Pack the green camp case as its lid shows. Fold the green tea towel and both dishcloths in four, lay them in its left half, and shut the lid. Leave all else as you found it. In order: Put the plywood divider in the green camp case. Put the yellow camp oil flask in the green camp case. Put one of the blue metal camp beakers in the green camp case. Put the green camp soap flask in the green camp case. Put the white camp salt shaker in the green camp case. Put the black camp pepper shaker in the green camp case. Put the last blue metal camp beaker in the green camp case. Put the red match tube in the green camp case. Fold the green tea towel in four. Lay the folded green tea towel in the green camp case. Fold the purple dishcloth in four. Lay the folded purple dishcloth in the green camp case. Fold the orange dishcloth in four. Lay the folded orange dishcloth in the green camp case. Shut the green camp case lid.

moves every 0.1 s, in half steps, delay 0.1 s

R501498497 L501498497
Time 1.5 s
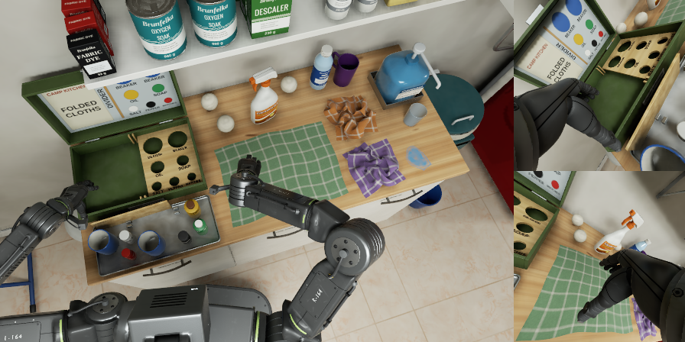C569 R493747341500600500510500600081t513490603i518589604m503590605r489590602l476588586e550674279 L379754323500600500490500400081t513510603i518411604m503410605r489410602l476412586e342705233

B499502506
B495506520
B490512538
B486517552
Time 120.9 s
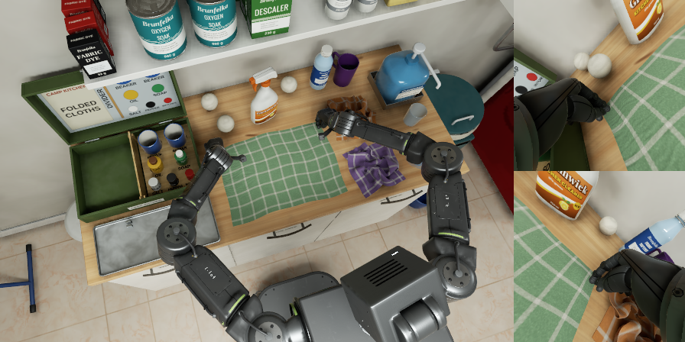C569 R562788407500600501466499594000t513545602i521541604m504536601r492534553l482533548e626718340 L470788379500600501524501403000t514458603i522457606m504465601r492466554l482467548e454718288

Ri501500500 Lt497540502i501461500m498456505r497482542l500495531
Lt500537497i497464497m499461500r496455545l496469540
Rr500501499 Lt501526496i496478496r498443528l493445525
Rl500500499 Lt501516497i496487497m500488498l494456508
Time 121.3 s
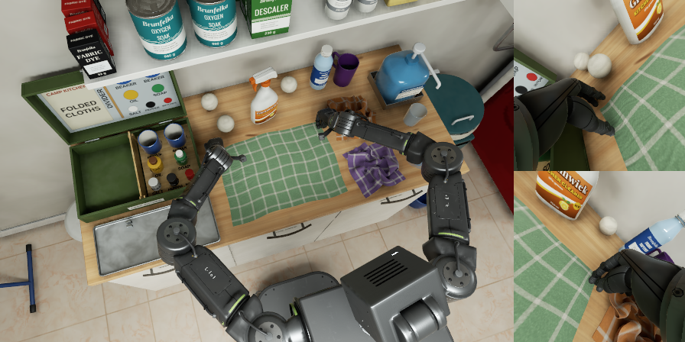C569 R562788407500600501466499594000t513545602i522541604m504536601r492534552l482533547e626718340 L470788379500600501524501403060t511496606i523424608m503424608r489451596l482462581e454718288

Lm500493498r501485499l499477496
Li498497499r500495499l500492496
Rt497494502m499504502 Ll500494497
Rt497485505i502510503m499510505r500498503l501500501 Lt500499500i499500500m501500500
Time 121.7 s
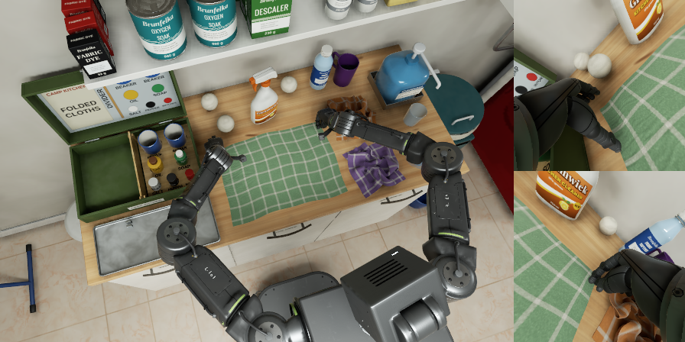C569 R562788407500600501466499594000t513545602i522541604m504536601r492535551l482533546e626718340 L470788379500600501524501403081t512511603i519411604m503411605r489412603l477417588e454718288

Rt496471506i502527504m499524507r500497518l502497510 Lt500499500i499500500
Rt496459503i499541501m499543506r498516544l501502531
Rt499459498i495537497m499545500r495547547l497527543
Rt502473497m500530498r497555531l494552530
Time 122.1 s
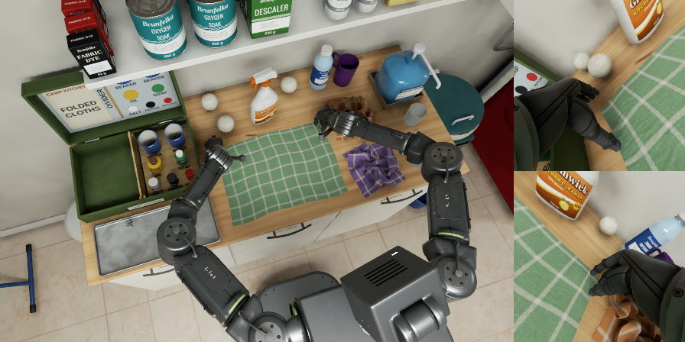C569 R562788407500600501466499594030t510520607i525566608m502559608r492532572l482529559e626718340 L470788379500600501524501403081t512510603i518411604m503411605r489410603l476412586e454718288

Rt502481496i497511497r500541508l494551508
Ri498504499m500505499r502516499l496527497
Rr501507498l499512495
Rm501501500r500503499
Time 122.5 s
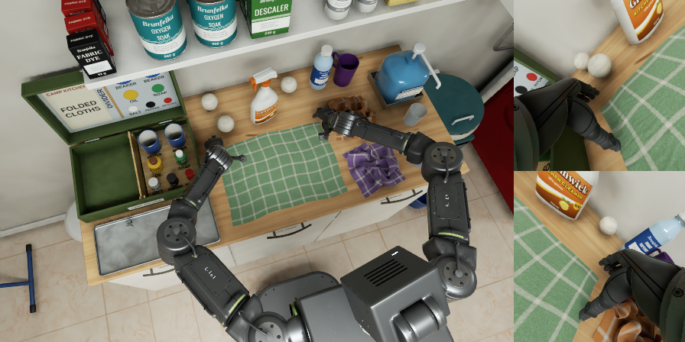C569 R562788407500600501466499594081t511491603i519590604m502589606r489587603l477583588e626718340 L470788379500600501524501403081t512510603i518411604m504411605r489410603l476412586e454718288

Rt501500500
Ri499499500m501500500l499500500
Rl500499501
Rt500509502i499494501m500496500r500497500 L503498495t500491501i500503501m500504500r500503500l500502501
R498500494501500502500t500510502i500491501m500491500r500491500l500495503 L504500494i500509501m500505500r500508500l500506503
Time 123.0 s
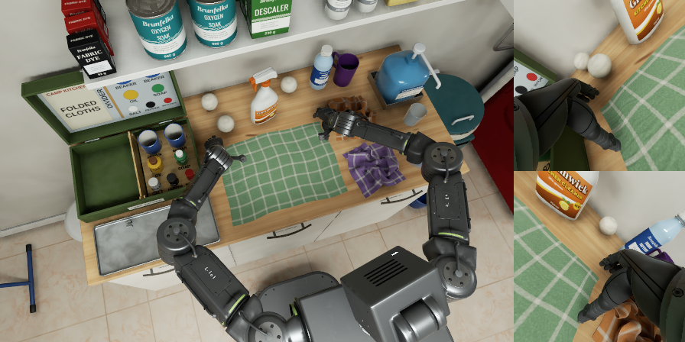C569 R562788407500600501466499594081t512489603i518589604m503590605r489590602l476587586e626718340 L470788379500600501524501403081t512510603i518411604m504411605r489410603l476412586e454718288

R497502490501502502500i500492501m500490500r500495500l500494503 L508500491500498500500t500492501i500506501m500505500r500509499l500507504
R494504487t500507501i500496501m501500500r500494500 L511502488i500505500m500506500r500503499
R492504484500504500500t501519500i500490501m500498500 L514502485502496499500i500502499m500505500r500503500l500501500
R490504482t500501500i500498500r500497500 L514504485t500496501i500501500m500501500l501501500
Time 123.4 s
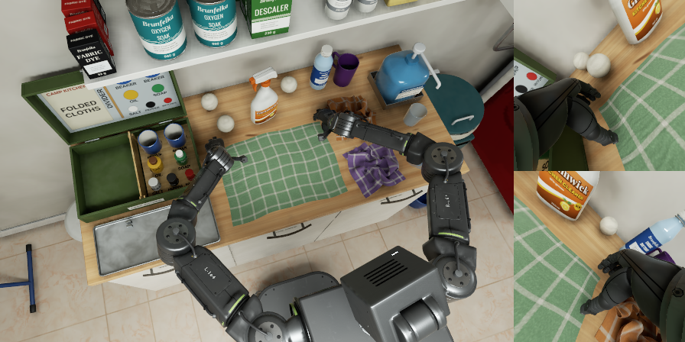C569 R561788406499600501467499594069t512499605i518580606m504581605r490583602l477581589e626719340 L471788378500600501525501403071t512501604i518419606m504417605r489419602l476419589e453718287

R490506482t500510500i500494500m500493500 L514504485500496500500t501500500i500501500m500502500r500502500
R493508485502502499500t500491499i500505499m500498500 L512506486t500501500l501502501
R496510489 L513508487500498500500
R498510492t500491499 L508510491
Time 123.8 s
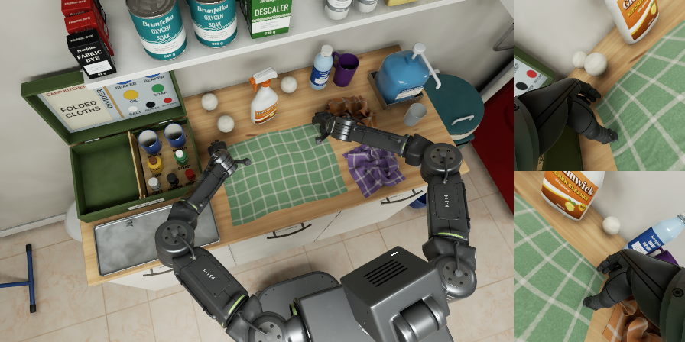C569 R560789404499600501468498595055t513508605i518575606m504578605r490580602l477581589e626719340 L474789376500600502527502404067t513500605i518421605m504420605r489421602l477420590e453719287

R498508494 L504510494l500499500
R499506496 L503508497
R501504497
R501502497
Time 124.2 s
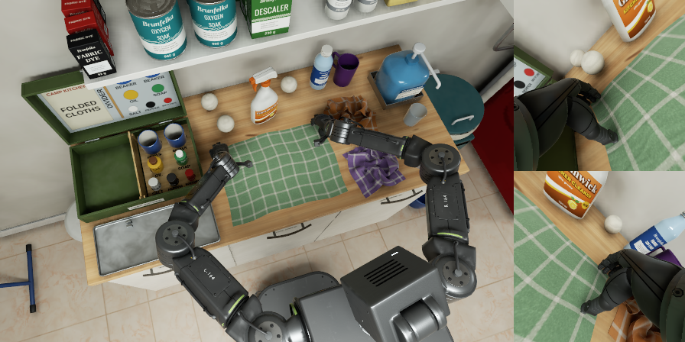C569 R559791403499600502469498595067t513500604i518579605m504579605r490580602l477581589e626720340 L475791375500600502527502404067t513501604i518421605m504421605r489421602l477420590e453720286

hold
hold
R501500497 L501500497
R501502497 L501502497
R501506497 L501506497
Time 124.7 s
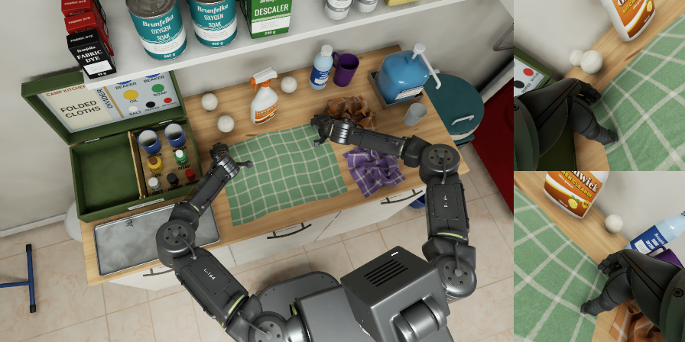C569 R559792403500600502469498595067t513500604i518579605m504579605r490580602l477581589e626721340 L475792375500600502527502404067t513501604i518421605m504421605r489421602l477420590e453720286

R501508497 L499508498
R499508498 L499508498
R499508498 L499506498
L501508497
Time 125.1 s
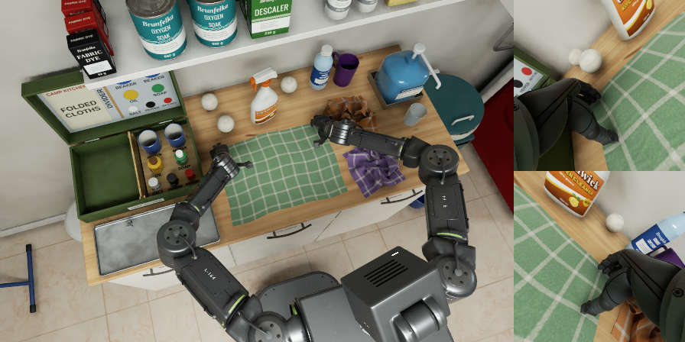C569 R559793403500600502469498595067t512499604i518579605m504579605r490580602l477581589e625721340 L475793375500600502527502404068t513501604i518421605m504421605r489421602l477420590e453721287

R501508497
hold
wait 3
Rt501504500i500496500m500497500r500497500l500490502 Lt500496500i500503500m500504500r500504500l500503501
Rt501505500i500494500m500495500r500495500l500489502 L499506498t500495500i500505500m500505500r500505500l500504502
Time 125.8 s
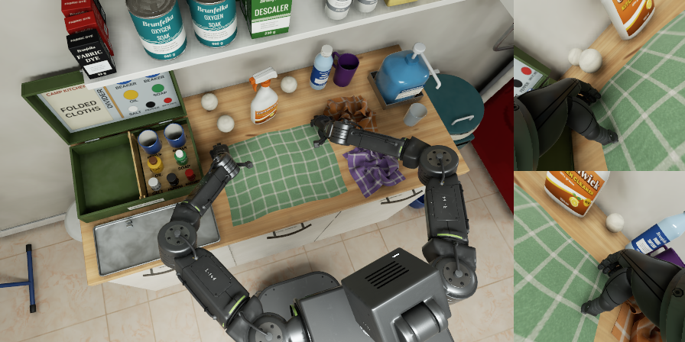C569 R559793403500600502469498595067t512500604i518579605m503579605r490580602l477581589e625722340 L475793375500600501528501404067t512501604i518421605m504420605r489421602l477420590e454721287

R499506498t501506500i500494500r500495500l500490502 Lt500494500i500505500m500505500r500505500
R500506500t501507500i500494500m500495500r500495500l500493500 Lt500493500i500505500m500505500r500505500l500506501
Ri500494500m500495500r500495500l500494500 L500506500t500493500i500505500m500505500r500505500l500505500
Rt501507500i500494500m500495500r500495500l500495500 Lt500493500i500505500m500505500r500505500l500503500
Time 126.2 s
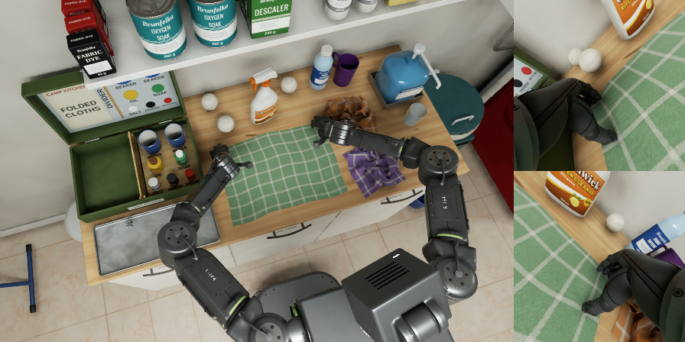C569 R559793403500600502468498595060t512502604i518573605m503576605r490574602l477568592e625722340 L475793375500600501528501404061t512499604i517426605m504425605r489427602l477426592e454721287

Rt500508500i500495500m500495500r500495500l500494500 Lt500492501i500505500m500505501r500505500l499500499
Ri500495500m500495500r500495500l500494500 Li500505500m500505501r500505500l499498499
Rt500508500i500495500m500495500r500495500l500495500 Li500505500m500505500r500505500l499498498
R502508499i500495500m500495500r500495500l500495500 Li500505500m500505500r500505500l499497498
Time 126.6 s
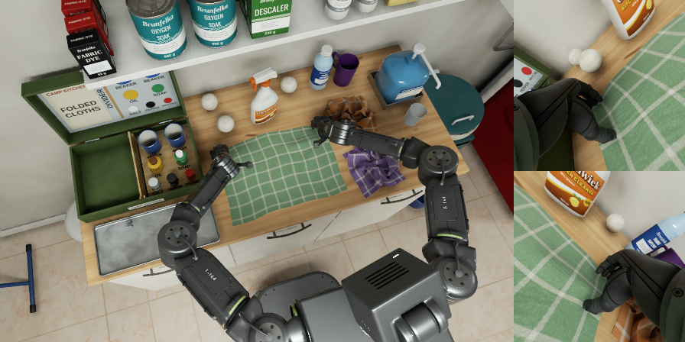C569 R559793403500600502469498595051t512505604i517567605m503570605r490568602l476560592e625722340 L475793375500600502528502404054t512496604i517431605m504429605r489433602l478432593e454721287

Rt501507501i500495500m500495500r500495500l501495500 Lt501495500i500505500m500505500r500505500l499497499
Rt501507501i500495500m500495500r500495500l501495500 Li500505500m500505500r500505500l500494499
Ri500495500m500495500r500495500l500495500 Li500505500m500505500r500505500
R500506500i500495500m500495500r500495500l500495500 Lt500494500i500505500m500505500r500505500
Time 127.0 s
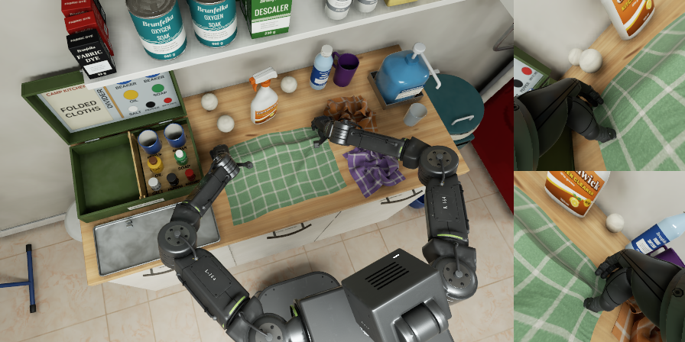C569 R559793403499600502468498595044t512508604i517562605m503565605r490562602l477554592e625722340 L475793375500600502528502404049t512496604i517437605m504432605r489439602l477427592e454721287

Rt501507500i500495500m500496500r500495500l500495500 Li500505500m500505500r500505500
Ri500495500m500496500r500495500l500495500 Lt500493500i500505500m500505500r500505500
Ri500494500m500496500r500495500l500495500 Li500505500m500505500r500505500
R502508499t500507500i500494500m500496500r500495500l500495500 Lt501493500i500505500m500505500r500505500
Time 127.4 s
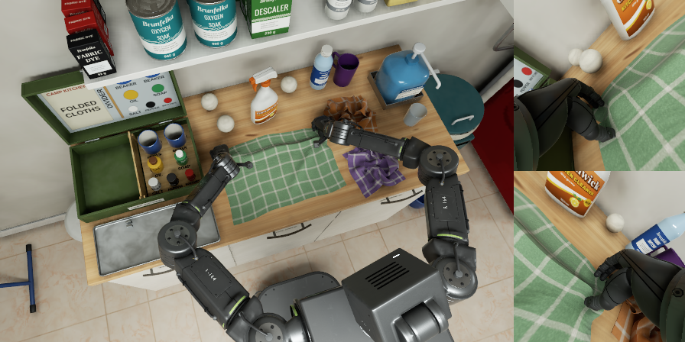C569 R559793403500600502469498595037t512510605i517559606m503560605r490556602l477548592e625722340 L475793375500600502528502404042t512494604i517442605m504437605r489445602l477425591e454721287

Rt500507500i500493499m500496500r500495500l500495500 Li500506500m500505500r500505500
R502508499t500507500i500492499m500496500r500495500l500495500 Lt501493500i500506500m500505500r500505500
Rt500508500i500492499m500496500r500495500 Lt500493500i500506500m500505500r500505500
Rt500503500i500494500m500495501r500495500 Li500507500m500505500r500505500
